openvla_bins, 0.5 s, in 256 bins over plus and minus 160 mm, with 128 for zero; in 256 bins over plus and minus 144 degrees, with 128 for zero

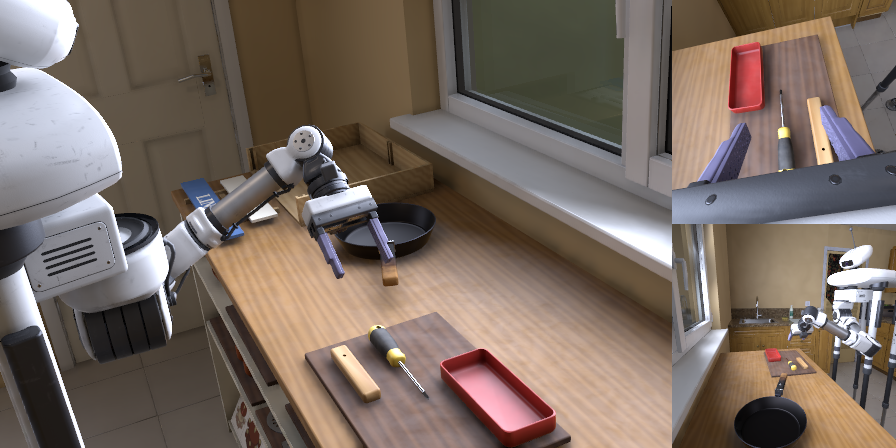R 42 61 1257, 39 85 -36, -90 27 -34, 76. Base. Camera 760, -12 -91 -40

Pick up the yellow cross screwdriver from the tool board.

137 180 188 123 132 126 106 128 128 128
